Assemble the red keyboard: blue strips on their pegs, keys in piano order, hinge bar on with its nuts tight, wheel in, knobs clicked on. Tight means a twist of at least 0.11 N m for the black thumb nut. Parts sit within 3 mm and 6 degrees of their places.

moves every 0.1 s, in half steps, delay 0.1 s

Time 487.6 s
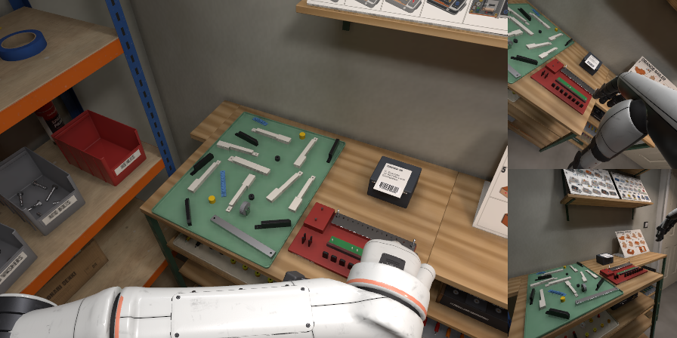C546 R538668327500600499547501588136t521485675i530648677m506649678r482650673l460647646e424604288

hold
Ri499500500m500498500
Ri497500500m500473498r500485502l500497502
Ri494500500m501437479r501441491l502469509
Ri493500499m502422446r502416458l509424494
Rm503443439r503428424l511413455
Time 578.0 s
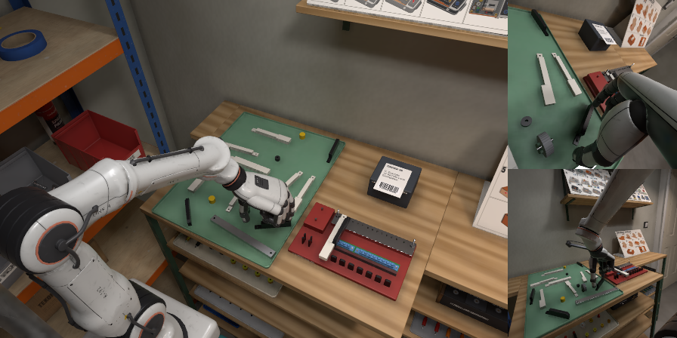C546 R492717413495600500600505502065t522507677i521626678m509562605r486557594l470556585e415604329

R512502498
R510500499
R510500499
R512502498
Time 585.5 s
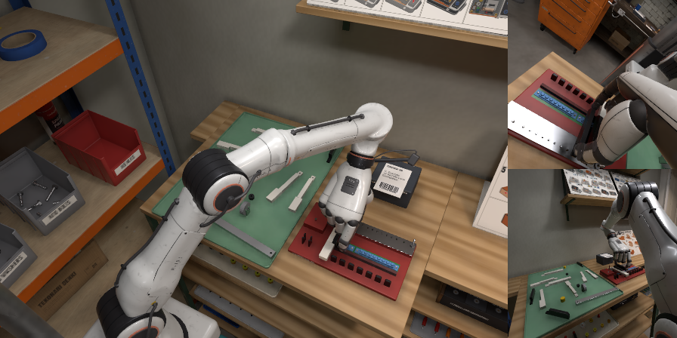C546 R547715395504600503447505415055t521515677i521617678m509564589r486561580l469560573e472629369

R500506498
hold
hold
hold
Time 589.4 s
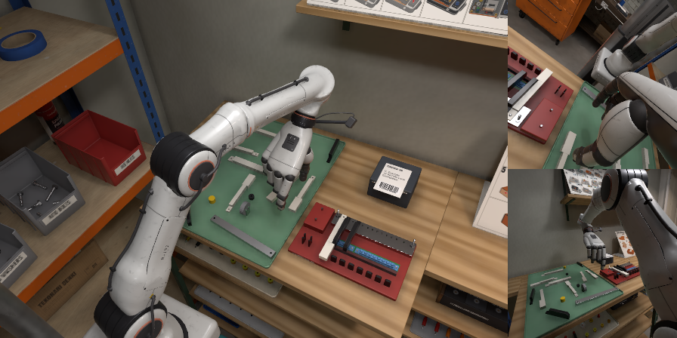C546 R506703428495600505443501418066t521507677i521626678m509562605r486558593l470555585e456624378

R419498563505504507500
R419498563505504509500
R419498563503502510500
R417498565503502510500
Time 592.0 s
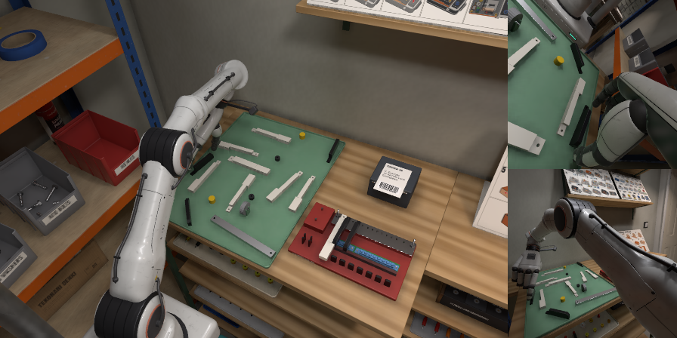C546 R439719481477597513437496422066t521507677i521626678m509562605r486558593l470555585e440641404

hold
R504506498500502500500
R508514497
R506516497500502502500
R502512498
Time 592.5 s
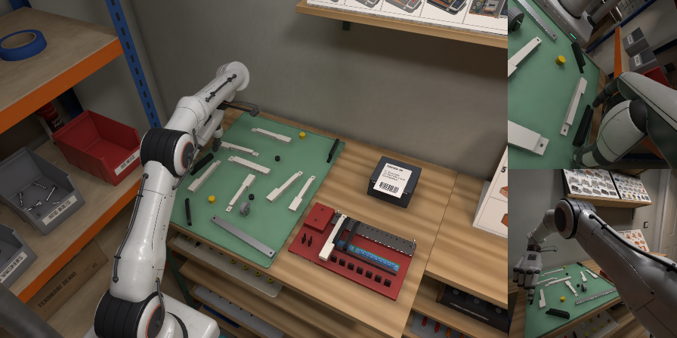C546 R440722481477597513436495423066t521507677i521626678m509562605r486558593l470555585e441642405

R499506496500500500500
hold
hold
hold
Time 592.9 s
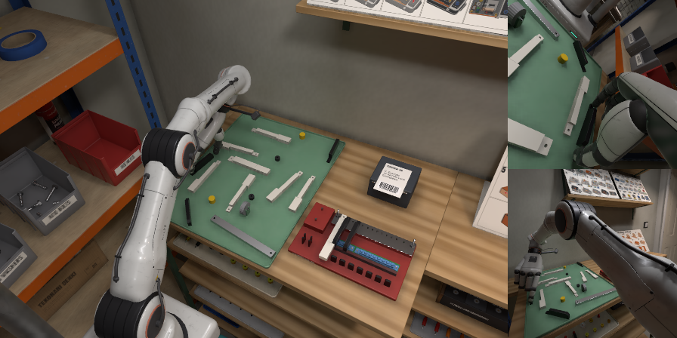C546 R440723481477596513436495423066t521507677i521626678m509562605r486558593l470555585e441642405

R502498498t500502500i500498500
Rt500507500i500492500
Rt500511500i500489500
Rt500511500i500490500
Rt500501500i500498500m500500499l500500499
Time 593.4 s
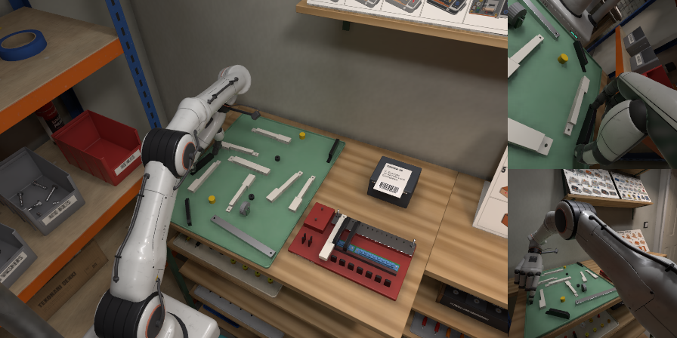C546 R440723481477596513436495423055t521514677i521618678m509562605r486558593l470555585e441642405

Rt501504500i501495500m500500497r500500497l500501497
Rt501508500i501491500m500499495r500500496l501500496
Rr500500496l501501496
Rt500510499i500490499m500500495r500500496l501501496
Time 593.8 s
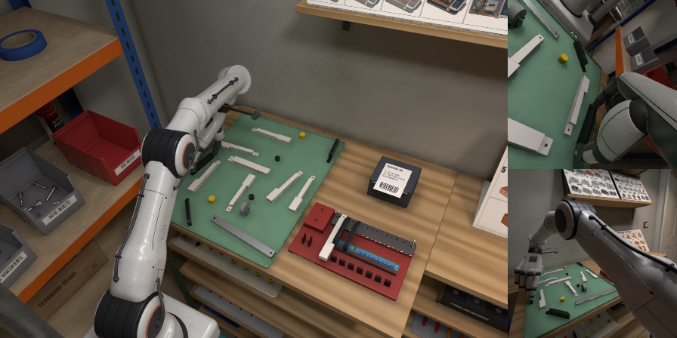C546 R440723481477596513436495423054t521514677i522617678m509561601r486557590l470556581e441642405

Rm500500496r500500496l501501496
Rt500510499m500500496r500501496
Rm500500496r500501496l500501497
Rm500500496r499501496l500501497
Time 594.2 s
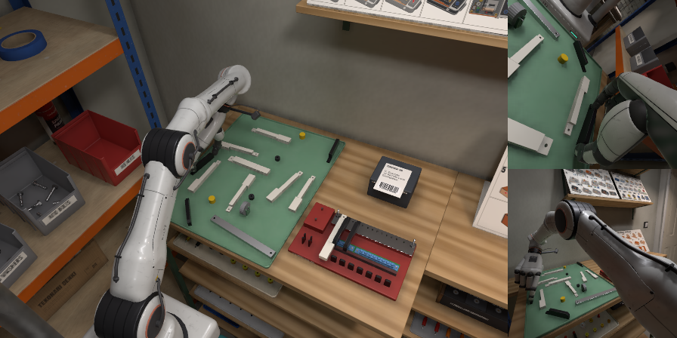C546 R440723481477596513436495423054t521514676i521617678m509562596r486558585l470557577e441642405

R500494498m500500496r499501496l500501497
R500476498i501490500m500500496r499501497l500501497
R503452496
R514430484500496500500m500501497r500502498l500501498
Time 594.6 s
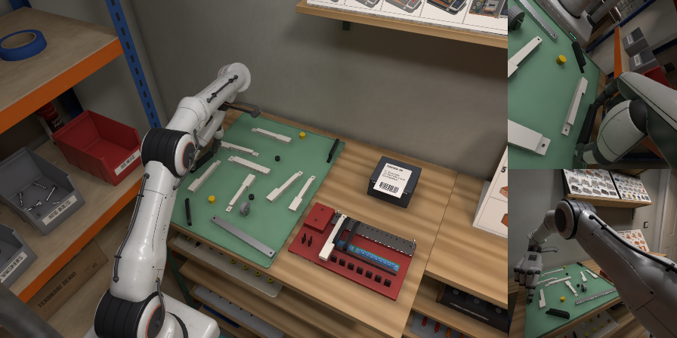C546 R440718481477596513436495423054t521514676i521617678m509562591r486559581l469558573e441641404

R524422469500488500500
R525436444500476500500m500502499l500501499
R520456419498464500500
R504478403498454498500
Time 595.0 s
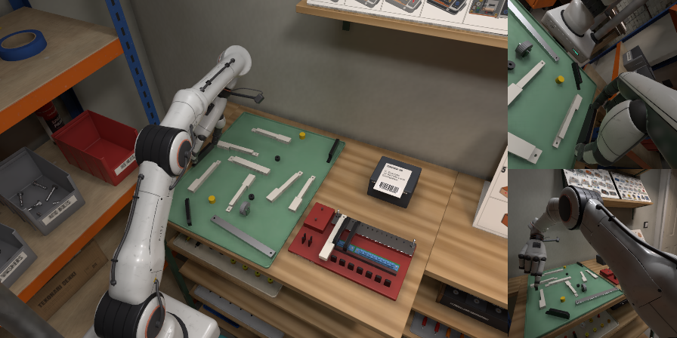C546 R445704470475596511450496413055t521514676i521617678m509564589r486560580l469560572e440632397

R491492396496448499500
R495498398496442499500
R510502404496440499500
R529502412494438497500
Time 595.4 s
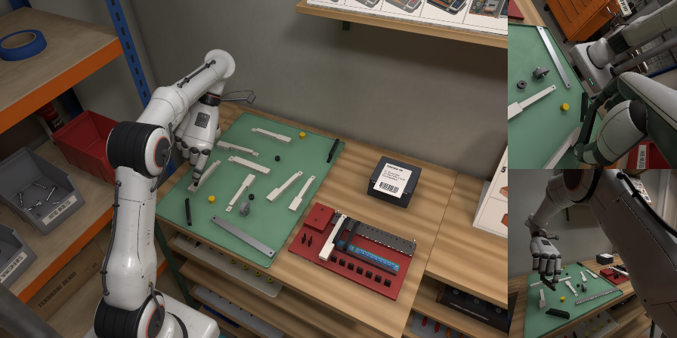C546 R445703449473596501490498401055t521514676i521617678m509564589r486560580l469560572e433619384

R543502422494438497500
R556500432494438497500
R569500441496438497500
R578500450496440497500
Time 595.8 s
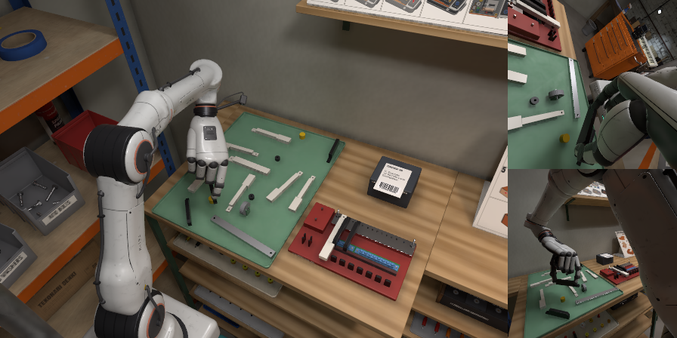C546 R457703433477596488536497407055t521514676i521617678m509564589r486560580l469560572e430613373

R587500453496438497500
R591500458498438496500
R594498462499440496500
R598498465499440496500
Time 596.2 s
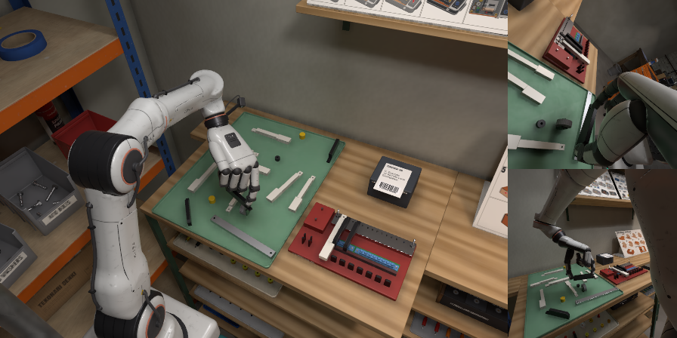C546 R480703423486596477577497437055t521514676i521617678m509564589r486560580l469560572e428609363

R599498467499440496500
R597498468501440496500
R599498469501438496500
R597498470501438496500
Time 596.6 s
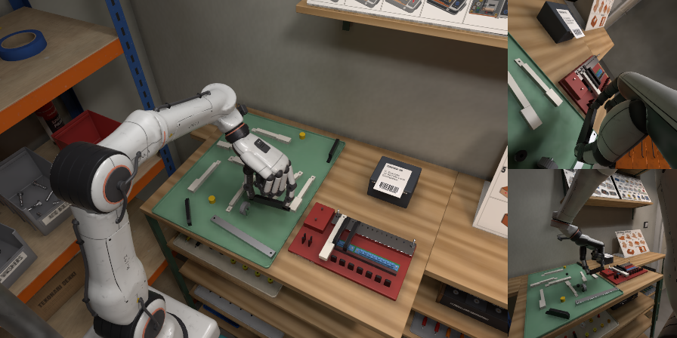C546 R500703417495596473596497472055t521514676i521617678m509564589r486560580l469560572e427605351

R595498470503440496500
R591498468503440494500
R589498467503438494500
R582500465503438496500
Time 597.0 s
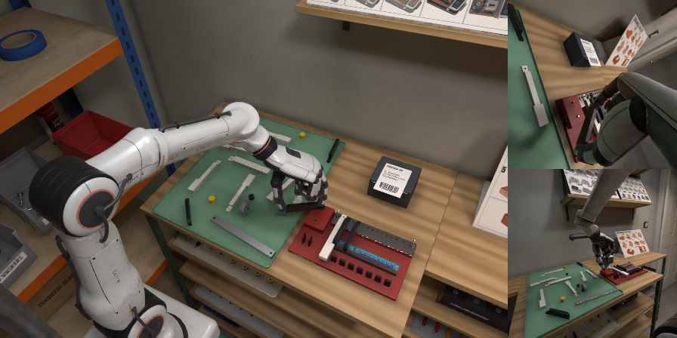C546 R521703411507596474598498519055t521514676i521617678m509564589r486560580l469560572e424604341

R576500466503442496500
R559498470503454496500
R543498474503464496500
R536498479503468496500
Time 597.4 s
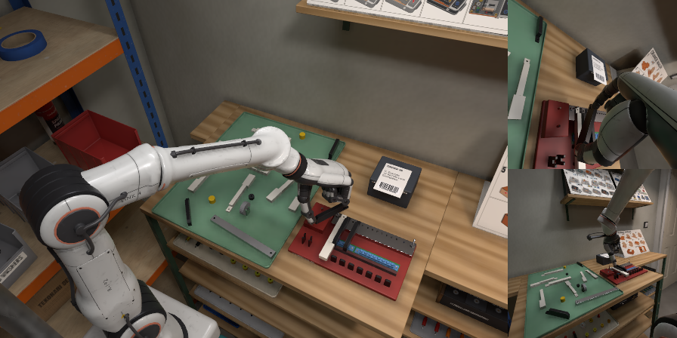C546 R535703405516596479585498553055t521514676i521617678m509564589r486560580l469560572e422604338

R534500480504470498500
R533500478502474498500
R531500476502476498500
R527502476502478500500
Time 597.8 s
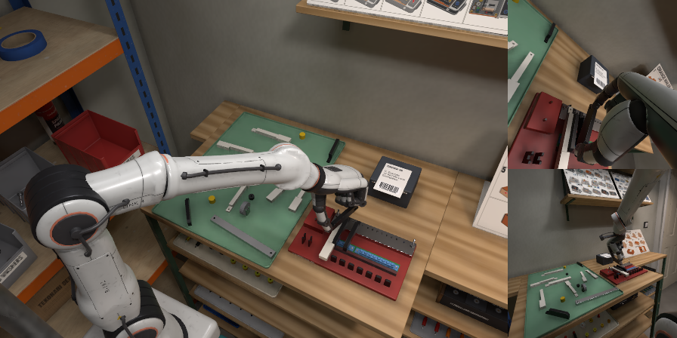C546 R542703401521596483572497569055t521514676i521617678m509564589r486560580l469560572e424604338

R527504476502478500500
R529504476502478500500
R536508469502478498500
R546518462502480498500
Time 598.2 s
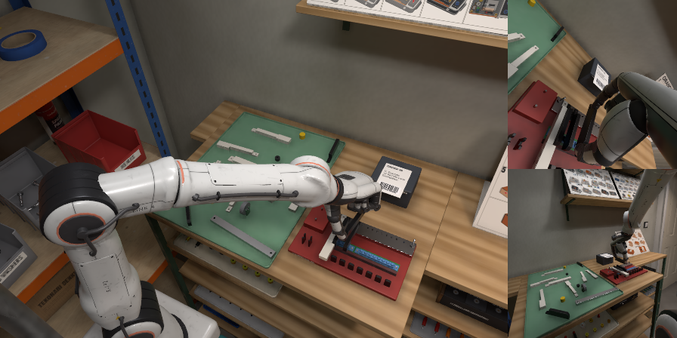C546 R549705395523596488559496581055t521514676i521617678m509564589r486560580l469560572e429604339

R546526462500482500500
R529532474500490500500
R511530489
R499518496
